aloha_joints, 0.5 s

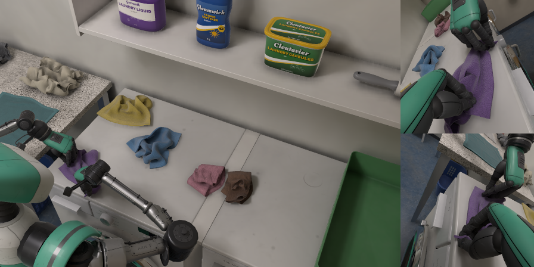R joints 79 45 -68 133 70 -69 16, 373 11 867, 0 0 -100, 36 93 0, 0, tips 17 37 125, 21 51 126, 5 51 124, -12 46 121, -27 49 109. L joints 54 63 -35 122 94 -72 -28, 446 154 873, 2 -4 -100, -27 96 -4, 0, tips 15 -49 124, 23 -51 126, 6 -47 125, -13 -47 122, -27 -49 109. Torso joints 161. Base. Camera -224 -719 2066, 62 30 -72, 44 -90 0
[0.938, 1.101, -0.612, 2.129, 1.643, -1.257, -0.490, 0.00, 0.015, -0.049, 0.124, 0.023, -0.051, 0.126, 0.006, -0.047, 0.125, -0.013, -0.047, 0.122, -0.027, -0.049, 0.109, 1.381, 0.777, -1.192, 2.327, 1.224, -1.201, 0.273, 0.00, 0.017, 0.037, 0.125, 0.021, 0.051, 0.126, 0.005, 0.051, 0.124, -0.012, 0.046, 0.121, -0.027, 0.049, 0.109, 0.161, 0.000, 0.000, 0.000]

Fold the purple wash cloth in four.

[1.004, 1.096, -0.604, 2.148, 1.613, -1.309, -0.341, 0.00, 0.021, -0.085, 0.102, 0.018, -0.027, 0.113, 0.005, -0.036, 0.119, -0.013, -0.048, 0.122, -0.028, -0.050, 0.109, 1.423, 0.796, -1.135, 2.330, 1.286, -1.247, 0.309, 0.00, 0.020, 0.076, 0.103, 0.019, 0.029, 0.115, 0.005, 0.043, 0.119, -0.012, 0.043, 0.119, -0.028, 0.049, 0.110, 0.161, 0.000, 0.000, 0.000]
